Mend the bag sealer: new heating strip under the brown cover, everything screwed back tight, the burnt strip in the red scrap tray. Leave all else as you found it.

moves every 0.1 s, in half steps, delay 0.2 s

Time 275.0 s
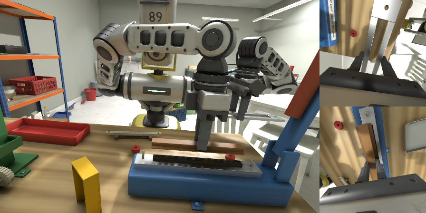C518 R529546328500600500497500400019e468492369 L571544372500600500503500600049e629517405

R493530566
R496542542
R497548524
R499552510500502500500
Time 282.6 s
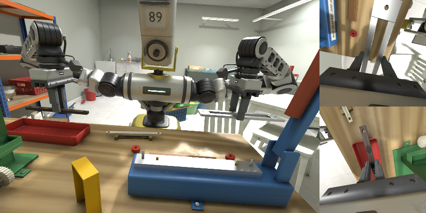C518 R424546366501600500492500400013e377512415 L571544372500600500503500600049e629517405

R475502509
hold
R498498500500500500500
hold
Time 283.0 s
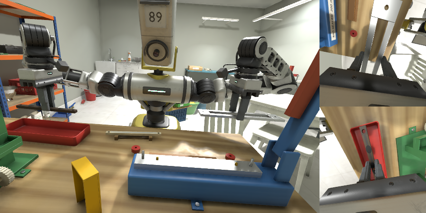C518 R415547370500600500491500400013e374523421 L571544372500600500503500600049e629517405

R500502500
R500518498
R500538498
R498560498
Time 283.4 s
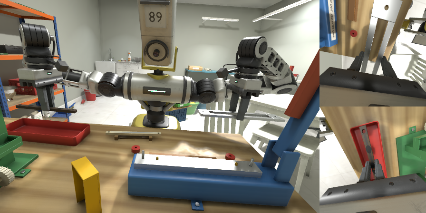C518 R414547370500600500491500400013e374523421 L571544372500600500503500600049e629517405

R500576498500498500500
R500576500
R500564500
R500550500
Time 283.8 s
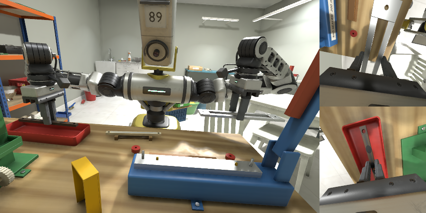C518 R414561369500600501492501400013e373529423 L571544372500600500504500600049e629517405

R500536500
R500520500
hold
hold
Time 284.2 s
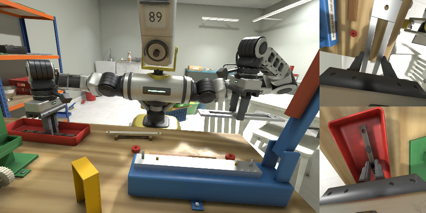C518 R414571369500600500492500400013e373534425 L571544372500600500503500600049e629517405

R500502500500500500511
hold
hold
hold
hold
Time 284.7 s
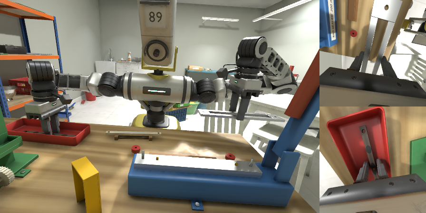C518 R414571369500600500492500400024e373535426 L571544372500600500503500600049e629517405

hold
R500472500
R502444500500500500506
R514428502
R530430502500498500500
R558448504500496500500
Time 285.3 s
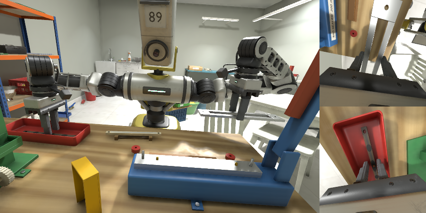C518 R415566369500600500492500400026e373533424 L571544372500600500503500600049e629517405

R582470505500496500500
R598490508500494500500
R608498509500494500500
R612500510500494498500
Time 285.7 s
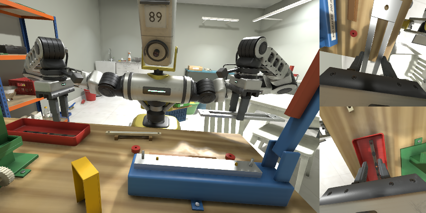C518 R426554370500600500494500400030e375520417 L571544372500600500503500600049e629517405

R614500510500492498500
R614502510500492498500e569418429
R614502510500494498500e580420432
R614500510500494498500e590430434
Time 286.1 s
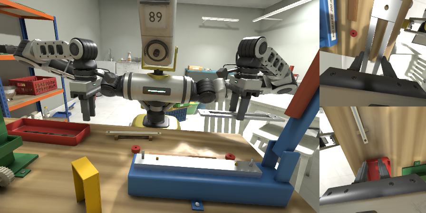C518 R449554372499600500499500400030e384504402 L571544372500600500503500600049e629517405

R612500510500494498500e597442439
R604500508500494498500e594454449
R590502507500494498500e584468459
R558512504
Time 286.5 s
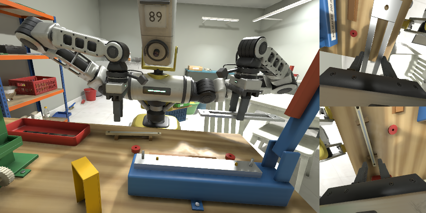C518 R473554374499600500504500400030e403488388 L571544372500600500503500600049e629517405

R524520499
R504514499
hold
hold
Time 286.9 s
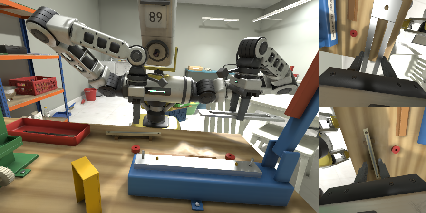C518 R486556375499600500506500400030e416484381 L571544372500600500504500600049e629517405

hold
hold
hold
R500516500
R498532502
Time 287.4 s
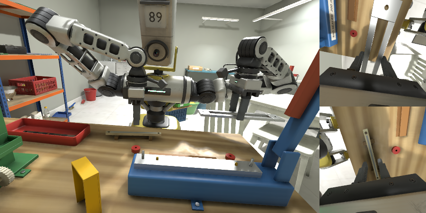C518 R486557375500600500506500400030e416484381 L571544372500600500503500600049e629517405

R498542502
R496542501
R498536502
R500528502
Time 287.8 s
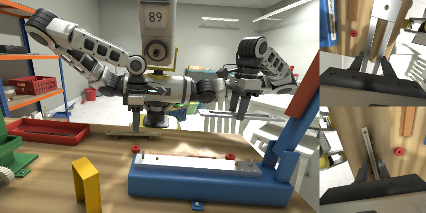C518 R486564376500600500506500400030e417486379 L571544372500600500503500600049e629517405

R500516500
R500506500
hold
R500500500500498500482
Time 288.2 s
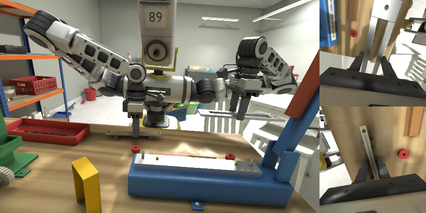C518 R485569376500600500507500400030e418487377 L571544372500600500503500600049e629517405

hold
hold
hold
hold
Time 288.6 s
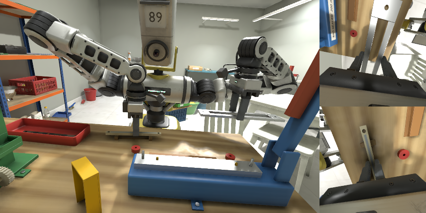C518 R485569376500600500507500400014e418488377 L571544372500600500503500600049e629517405

hold
R500474500500500500496
R500446500e487482524
R502420498e485476532
R505412493500500500505e490480529
R517424480500502500500
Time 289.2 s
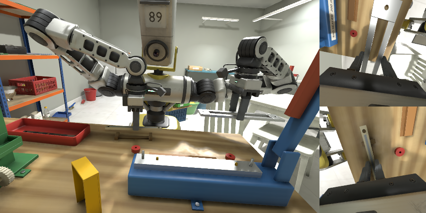C518 R485561376500600500507500400013e417486379 L571544372500600500504500600049e629517405

R529446464
R546468446500502500500
R556486431500504500500
R563498422
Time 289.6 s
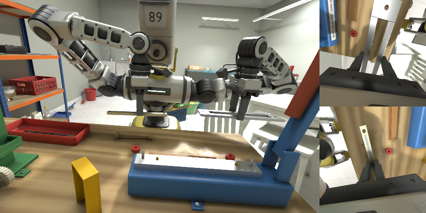C518 R490546370500600500506500400013e418483382 L571544372500600500503500600049e629517405

R566500418498504500500e576508464
R568500419498506500500e577510468
R568500421e579518469
R566502418498504498500e581524471
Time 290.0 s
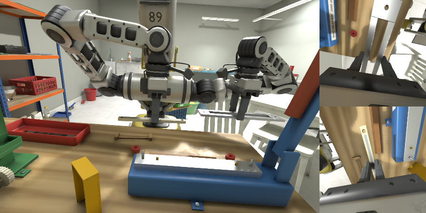C518 R504545353500600500503500400013e433484374 L571544372500600500503500600049e629517405

R566502418498504498500
R566500418498504500500
R566502420498504500500
R556506433500504500500
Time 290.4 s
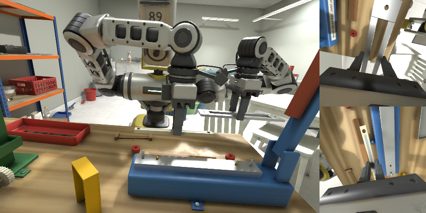C518 R518546336500600500500500400013e450489368 L571544372500600500503500600049e629517405

R539512451
R520522473498502500500
R508528489
R503520496
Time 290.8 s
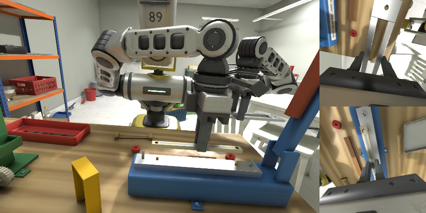C518 R529547324500600501498501400013e469498365 L571544372500600500503500600049e629517405

hold
hold
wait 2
R500502500
R500510500
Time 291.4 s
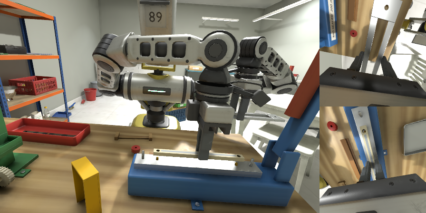C518 R529551323500600500498500400013e470500364 L571544372500600500503500600049e629517405

R498516500
R498516500
R500514500
R500510500
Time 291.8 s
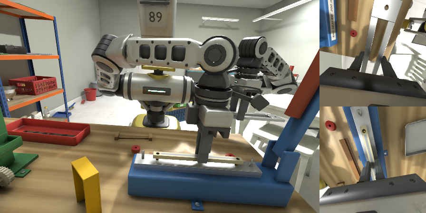C518 R529553323500600500498500400013e469501363 L571544372500600500503500600049e629517405

hold
hold
hold
R500502500500500500517
hold
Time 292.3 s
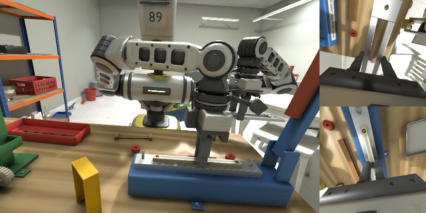C518 R529555323500600500498500400013e469502363 L571544372500600500503500600049e629517405

hold
hold
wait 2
R500480502
R499464504500500500506
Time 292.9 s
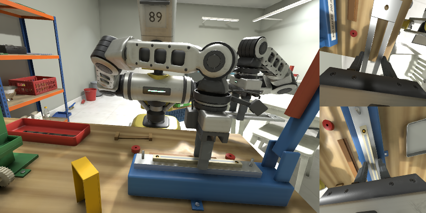C518 R529555323500600500498500400030e469502363 L571544372500600500503500600049e629517405

R498464518
R497474534
R494486558
R491496578e457456516
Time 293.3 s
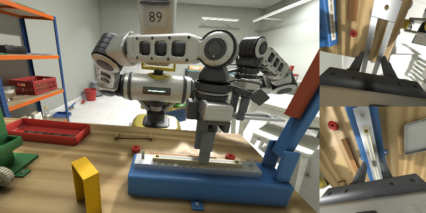C518 R529550325500600500498500400036e469499364 L571544372500600500503500600049e629517405

R490506583500502500500
R491516576
R495532554
R498544532
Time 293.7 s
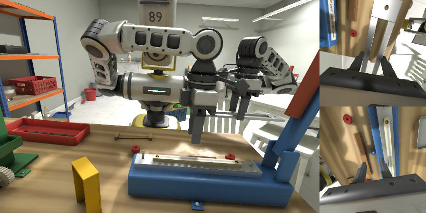C518 R527548339500600499497499400036e461491367 L571544372500600500503500600049e629517405

R498548514
R499542506
R500524502
R500508500
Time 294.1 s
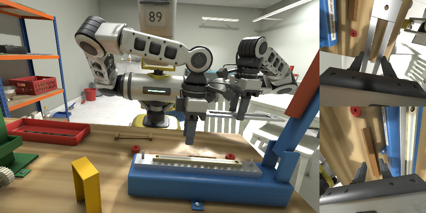C518 R526557347500600499496499400036e458491367 L571544372500600500503500600049e629517405

hold
hold
hold
hold
R500516500
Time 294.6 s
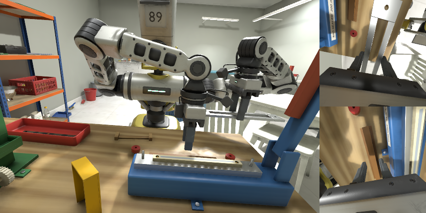C518 R526560348500600500497500400036e458492366 L571544372500600500503500600049e629517405

R500532500
R500542500
R500540500
R502536500
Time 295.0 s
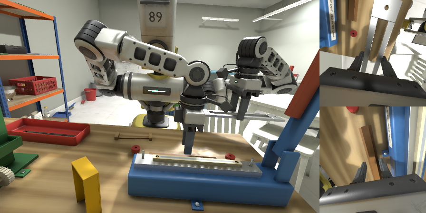C518 R526564347500600500497500400036e458493365 L571544372500600500503500600049e629517405

R500528500e506506497
R500516500
R500506500
hold
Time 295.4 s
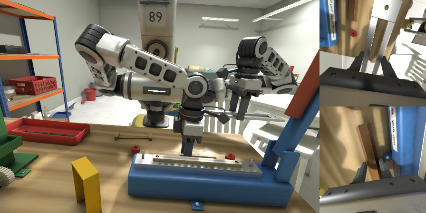C518 R526571347500600500497500400036e459496364 L571544372500600500503500600049e629517405

hold
R500500500500502500481
hold
hold
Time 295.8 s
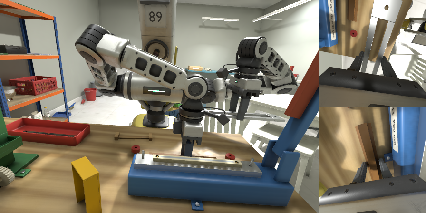C518 R526572347500600500496500400036e459496364 L571544372500600500504500600049e629517405

hold
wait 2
R500468500500500500495
R500434500
R500408498
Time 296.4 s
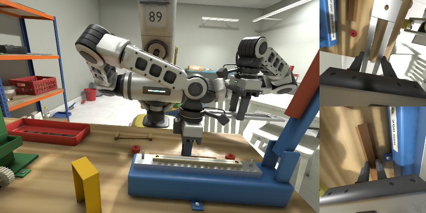C518 R526571347500600500496500400019e459496364 L571544372500600500503500600049e629517405

R499402494
R501414476
R504436456500498500500
R508464430
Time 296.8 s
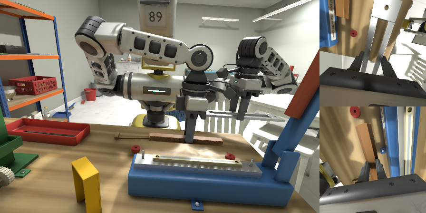C518 R527552346500600500496500400019e458490367 L571544372500600500503500600049e629517405

R510484411500498500500
R508500414
R506510430
R504522458
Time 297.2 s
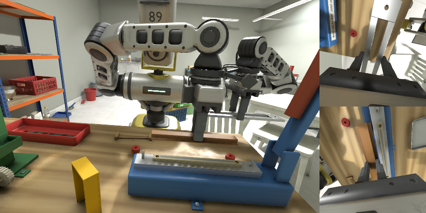C518 R528545331500600501497501400019e464494366 L571544372500600500503500600049e629517405

R502530482
R501522494
hold
hold
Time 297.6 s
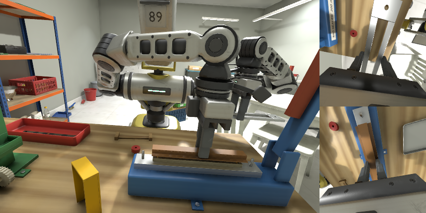C518 R529550323500600500497500400019e470500364 L571544372500600500504500600049e629517405

hold
R500500502
R500504502
R500508500
R500514500e500498500
R500516500
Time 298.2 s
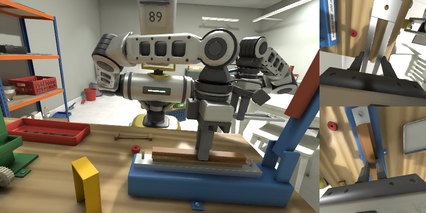C518 R529550323500600500497500400019e469501364 L571544372500600500503500600049e629517405

R500516500
hold
R500504500
hold
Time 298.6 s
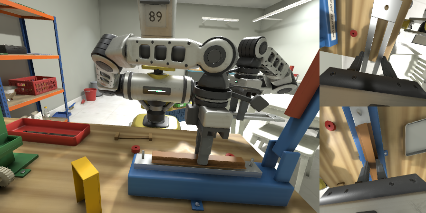C518 R529554323500600500497500400019e469501363 L571544372500600500503500600049e629516405

hold
R500500500500500500517
hold
hold
hold
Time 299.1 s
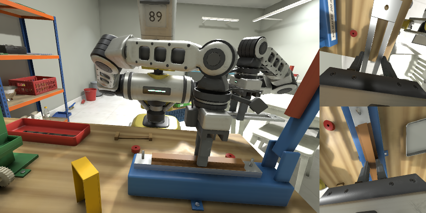C518 R529554323500600500497500400024e469501363 L571544372500600500503500600049e629516405

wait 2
R500474500
R498448502500498500508
R486434510500488500500
R473440522500474500500 L500494500
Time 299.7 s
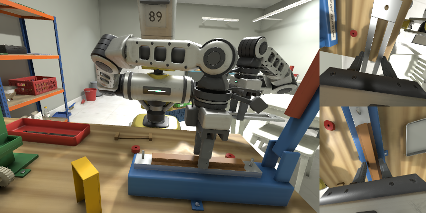C518 R529552323500600500497500400036e469500364 L571544372500600500503500600049e629516405

R452456538500454500500 L498476500
R436476552500436500500 L494456499
R423490560500424500500 L479452491
R416498567500418500500e387482511 L462460483e473446476
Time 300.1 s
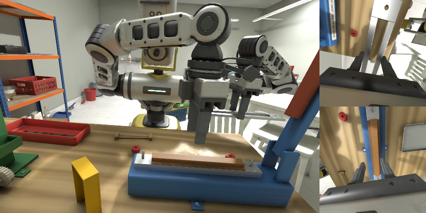C518 R524540328500600500516500401044e462494366 L571542372500600500503500600049e629516405

R414502569500416500500 L437476473e461434464
R413500571500414500500 L416490464e448432450
R413500571502414500500 L407498455e438436439
R414502569502416502500 L406500449e430444436
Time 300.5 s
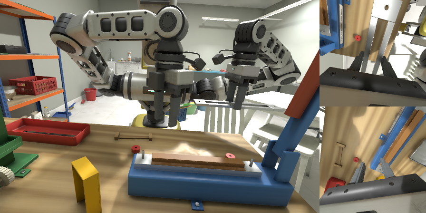C518 R506539341500600499568499427044e439490368 L563534368500600500503500600049e623505400

R421502562500422502500 L412500437e426454437
R432502553500434500500 L419500426e424464437
R461502531502462500500 L433500416e428478439
R486502512502486502500 L442500409e429488444
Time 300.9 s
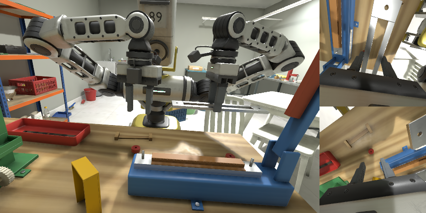C518 R488539356500600499598500479044e418493372 L543534357500600500503500600049e608492386

L453502403e429498446
R500500500502500500500 L459504403e432504450
L467516417e445510458
L477530436498500500500
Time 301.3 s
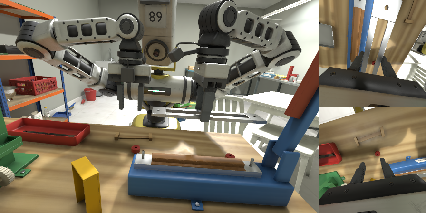C518 R483539360500600499600500497044e413495373 L530534338500600501504499600049e592489374

L485540460
L493546477
L499546490
L500542498
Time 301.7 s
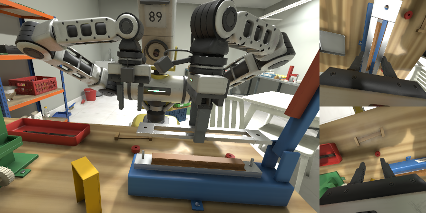C518 R483539360500600500600500497044e413495373 L524540325500600500504500600049e583492366

L500524500
hold
hold
hold
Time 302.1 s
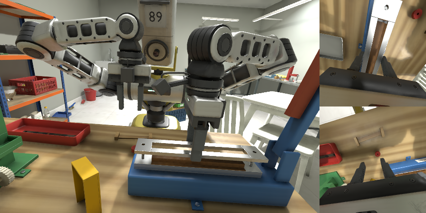C518 R483539360500600500600500497044e413495373 L524549323500600500504500600049e584495364

L500500500
L500502500
L500508500
L500514500
L500518500
L502518500
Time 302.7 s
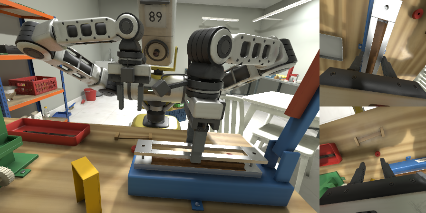C518 R483539360500600500600500497044e413495373 L524550323500600500504500600049e584496364

L502518500
L500516500
L500510500
hold
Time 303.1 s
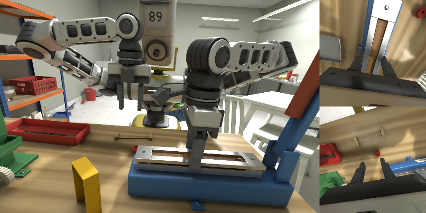C518 R483539360500600500600500497044e413495373 L524554323500600500504500600049e585497363

L500500500
hold
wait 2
L500498500500500500519
hold
